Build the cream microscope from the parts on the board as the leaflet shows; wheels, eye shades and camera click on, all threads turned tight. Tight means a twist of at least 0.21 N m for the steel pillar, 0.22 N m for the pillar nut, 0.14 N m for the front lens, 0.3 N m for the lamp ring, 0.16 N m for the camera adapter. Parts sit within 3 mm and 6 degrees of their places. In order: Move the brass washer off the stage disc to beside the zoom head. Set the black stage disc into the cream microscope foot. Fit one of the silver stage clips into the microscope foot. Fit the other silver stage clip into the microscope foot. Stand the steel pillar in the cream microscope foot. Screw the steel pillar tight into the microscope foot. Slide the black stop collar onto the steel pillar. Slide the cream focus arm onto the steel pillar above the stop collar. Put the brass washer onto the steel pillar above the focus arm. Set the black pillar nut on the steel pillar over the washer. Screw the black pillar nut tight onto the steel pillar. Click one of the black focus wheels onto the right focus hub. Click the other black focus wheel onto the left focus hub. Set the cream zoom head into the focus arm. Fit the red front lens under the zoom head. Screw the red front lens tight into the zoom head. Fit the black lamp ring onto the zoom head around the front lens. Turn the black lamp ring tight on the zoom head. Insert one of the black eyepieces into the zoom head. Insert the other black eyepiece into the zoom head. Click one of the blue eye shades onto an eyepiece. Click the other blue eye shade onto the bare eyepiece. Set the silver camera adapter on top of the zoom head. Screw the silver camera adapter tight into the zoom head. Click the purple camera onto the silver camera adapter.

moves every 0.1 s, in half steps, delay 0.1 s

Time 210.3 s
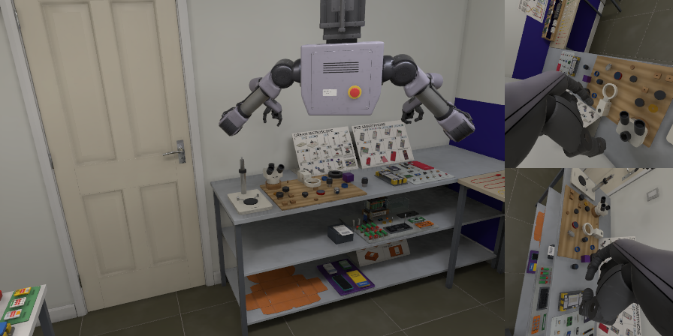C519 R693609702532591527408523533004t515533608i522560609m505544574r489540566l473538559e700595612 L520609741484591539403478511037t515489624i524418626m505457574r489460566l473462560e472593664

hold
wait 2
B501499500
B506496501
B515490501
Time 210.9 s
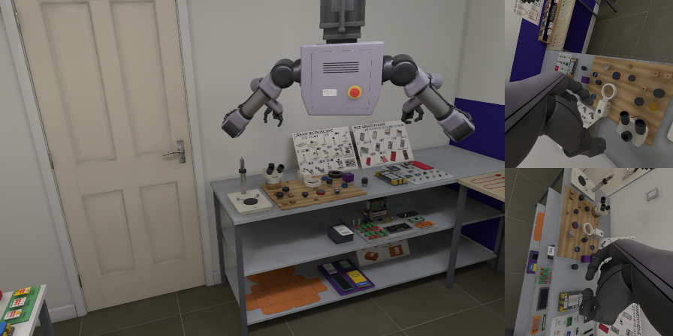C519 R693609702532591527408523532004t515533608i522560609m505544574r489540566l473538559e701595613 L521609741483591539403477512037t515489624i524418626m505457574r489460566l473462560e473594665

B524484502
L504500503 B532478502
B539473503
B546470504
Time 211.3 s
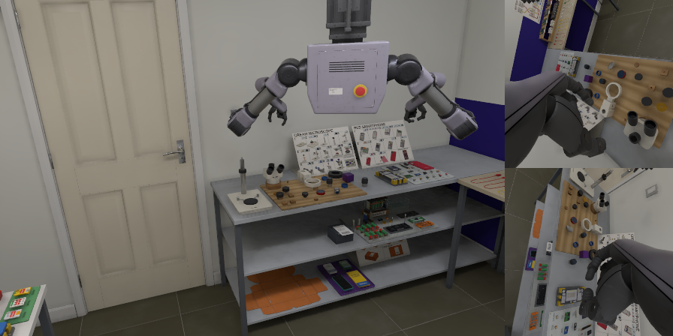C519 R702609712532591528408523532004t515533608i522560609m505544574r489540566l473538559e713595625 L530609750483591539403477511037t515489624i524418626m505457574r489460566l473462560e485594675

B550467504
B553465504
B555463504
B555463505
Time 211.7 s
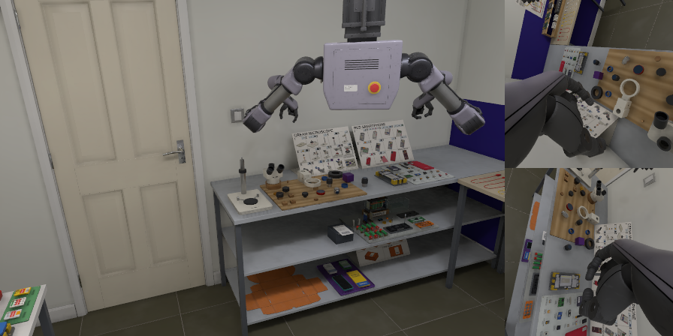C519 R721609732532591528408523531004t515533608i522560609m505544574r489540566l473538559e732595645 L548609768483591539403477510037t515489624i524418626m505457574r489460566l473462560e504594693

B555463505
B552465504
B547469503
B542472503
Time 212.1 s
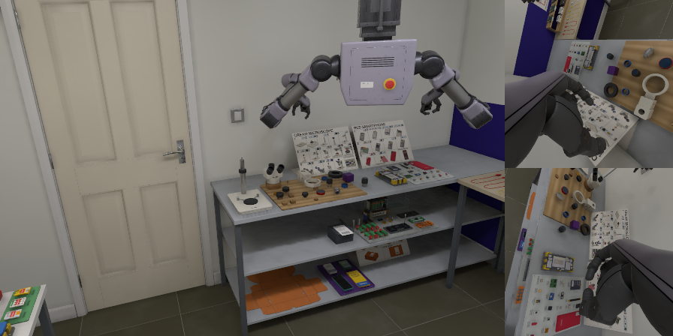C519 R740609753531591528407523530004t515533608i522560609m505544574r489540566l473538559e752595666 L567609787482591538403477509037t515489624i524418626m505457574r489460566l473462560e523594710

B537475503
B529480503
B521486502
B512492501
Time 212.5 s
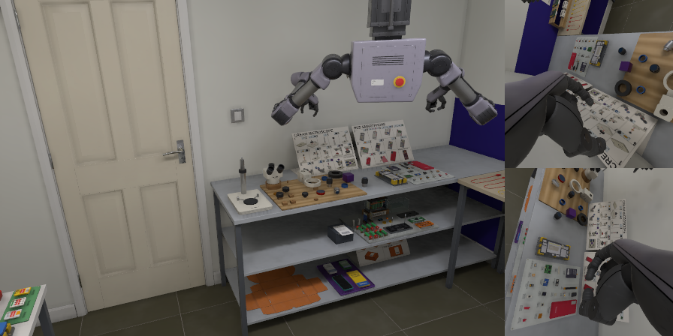C519 R752609767531591529407523529004t515533608i522560609m505544574r489540566l473538559e763595678 L578609799482591538403477508037t515489624i524418626m505457574r489460566l473462560e534594721

hold
hold
hold
hold
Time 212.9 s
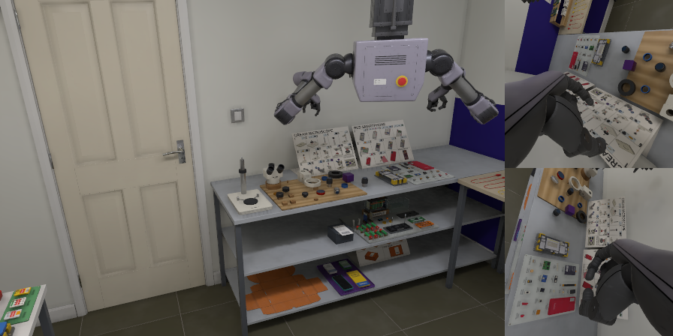C519 R753609768531591529407523529004t515533608i522560609m505544574r489540566l473538559e764595679 L579609801482591538403477508037t515489624i524418626m505457574r489460566l473462560e535594722

hold
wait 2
Lt500503501i500495501m500500507r500500502
Lt500511501i501488501m500494525r501503517l501503508
Lt500518500i502481500m500469545r499483545l500496532
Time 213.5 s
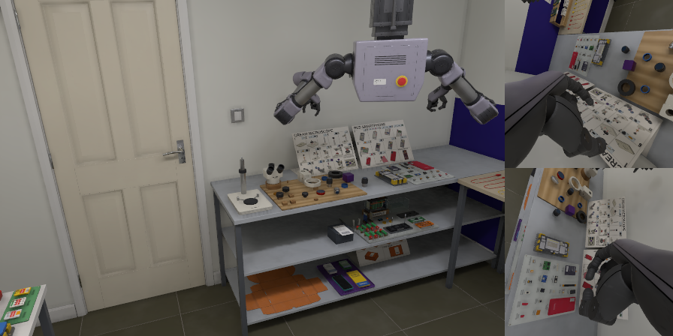C519 R753609769531591529407523529004t515533608i522560609m505544574r489540566l473538559e764595679 L580609801482591538403477508040t515491625i524415626m505457578r489460567l473462560e535594722

Lt500519498i502482498m500445542r497451553l494468548
Lm500449525r495435537l488441536
Lm500468507r496455513l488442512
Lm500484500r498479500l493465496
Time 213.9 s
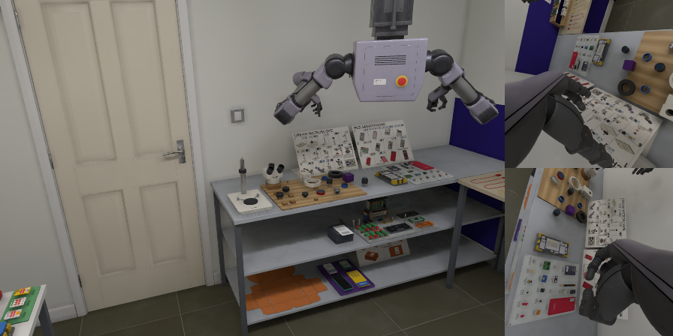C519 R753609769531591529407523529004t515533608i522560609m505544574r489540566l473538559e764595679 L580609801482591538403477508096t515511623i526396625m505404626r485410624l465422610e535594722

Lr499490498l497486495
Lt500496501i500501500m500499499r500497499l500502501
L500506500496492499500t500492501i500504500m500506499r500503499l501506503
L498512498493482496500t500489501i499507500m500510500r501509500
